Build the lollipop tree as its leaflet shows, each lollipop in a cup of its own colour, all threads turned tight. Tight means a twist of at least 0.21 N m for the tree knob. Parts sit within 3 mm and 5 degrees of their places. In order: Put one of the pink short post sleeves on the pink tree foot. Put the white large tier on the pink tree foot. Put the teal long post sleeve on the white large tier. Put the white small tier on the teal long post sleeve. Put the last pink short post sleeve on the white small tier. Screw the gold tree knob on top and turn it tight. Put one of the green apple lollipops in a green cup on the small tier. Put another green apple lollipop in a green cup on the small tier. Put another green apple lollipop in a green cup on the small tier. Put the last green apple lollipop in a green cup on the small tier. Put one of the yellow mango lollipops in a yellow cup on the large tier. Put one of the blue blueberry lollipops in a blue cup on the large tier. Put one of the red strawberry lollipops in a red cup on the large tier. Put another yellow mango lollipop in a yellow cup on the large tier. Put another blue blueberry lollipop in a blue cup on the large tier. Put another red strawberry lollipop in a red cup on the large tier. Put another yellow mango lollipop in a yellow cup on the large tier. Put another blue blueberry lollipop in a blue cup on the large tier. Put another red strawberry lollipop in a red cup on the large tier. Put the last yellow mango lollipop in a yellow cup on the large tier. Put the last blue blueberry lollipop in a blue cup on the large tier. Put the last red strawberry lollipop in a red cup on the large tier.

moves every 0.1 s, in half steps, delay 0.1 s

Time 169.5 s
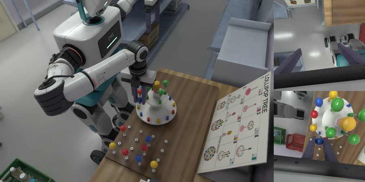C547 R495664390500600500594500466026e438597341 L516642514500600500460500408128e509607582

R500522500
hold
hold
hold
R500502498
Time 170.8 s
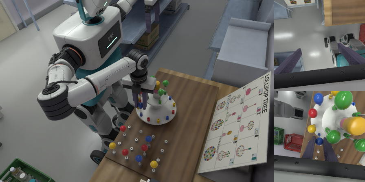C547 R495672389500600500594500467026e439601340 L516642514500600500460500408128e509607582

hold
hold
R500500500500500500510
hold
hold
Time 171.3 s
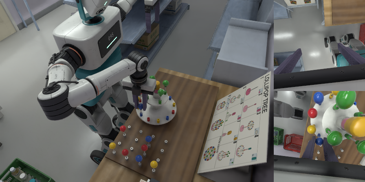C547 R495674389500600500594500467026e439600340 L516642514500600500460500408128e509607582

hold
R500496500
R500478500
R500456500
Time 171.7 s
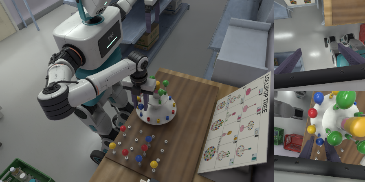C547 R495674389500600500594500467036e439600340 L516642514500600500460500408128e509607582

R496438497500496500500
R491434492500490500500
R479452478500488500500
R464480463500486502503
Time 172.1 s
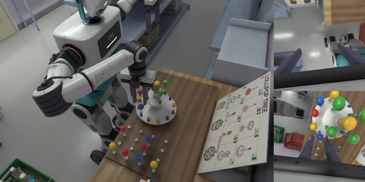C547 R495663389501600500595499469036e436597340 L516642514500600500460500408128e509607582

R446504446500486502500
R438520436498486500500e415538477
R438530436500486500500e412542483
R445534444500486502500
